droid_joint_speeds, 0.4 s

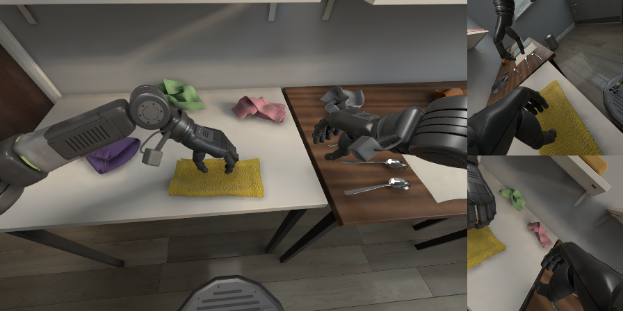R joints 101 81 -80 140 -118 66 -126, 431 -250 132, 16 4 -99, 96 21 17, 30, tips 15 24 124, 21 69 125, 4 69 125, -13 70 121, -27 71 110. L joints 86 34 -75 105 98 -63 -28, 443 7 52, 0 -5 -100, 6 100 -5, 44, tips 15 -18 124, 21 -76 125, 4 -76 125, -13 -77 122, -27 -79 109. Torso joints 174. Base. Head -5 42. Camera 163 -9 467, 61 -6 -79, -9 -100 1

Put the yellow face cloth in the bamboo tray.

[0.00, 0.01, 0.00, 0.00, 0.01, -0.01, -0.01, 0.68, 0.000, 0.000, 0.000, 0.000, 0.000, 0.000, 0.000, 0.000, 0.000, 0.000, 0.000, 0.000, 0.000, 0.000, 0.000, -0.01, -0.01, 0.00, -0.02, 0.02, -0.01, -0.04, 0.54, 0.000, 0.000, 0.000, 0.000, 0.000, 0.000, 0.000, 0.000, 0.000, 0.000, 0.000, 0.000, 0.000, 0.000, 0.000, 0.000, 0.000, 0.000, 0.000, 0.00, 0.00]
